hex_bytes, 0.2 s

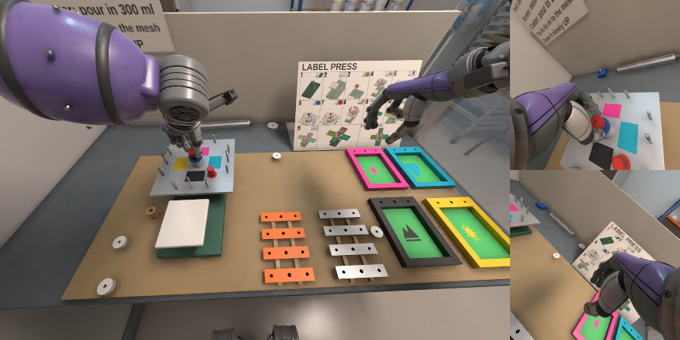R 285 235 315, 0 100 -1, -30 0 96, 39, tips 15 20 124, 24 74 125, 6 73 125, -10 40 66. L -164 310 333, 0 100 0, 70 0 -72, 25, tips 15 -26 124, 24 -65 126, 6 -67 126, -10 -40 66. Base. Head -3 50. Camera 463, 0 76 65, 100 0 0

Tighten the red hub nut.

80080080080080080097B8008008008008008008008008008008008007FA8038007FC7FAD32ECC8196E87A57EF8687D87F38917C98008007E4800800800800800
